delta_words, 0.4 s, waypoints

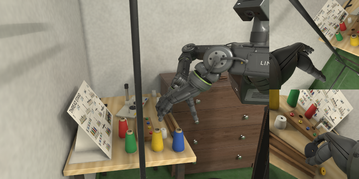R 148 535 1029, 0 100 -1, -100 0 -7, 51, tips 13 7 105, 20 70 106, 5 71 105, -8 34 51, -18 33 46. L 114 288 515, 0 100 0, 97 0 -24, 81, tips 13 10 103, 18 -89 104, 3 -90 105, -11 -90 102, -24 -88 86. Base. Camera 605, -2 35 94, 100 6 0

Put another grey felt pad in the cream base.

R left 35 up 16 away 114 ccw 1 close 14t500506500i500497500m500497499r500501499l500501500 L right 1 tipaway 0 B500500500
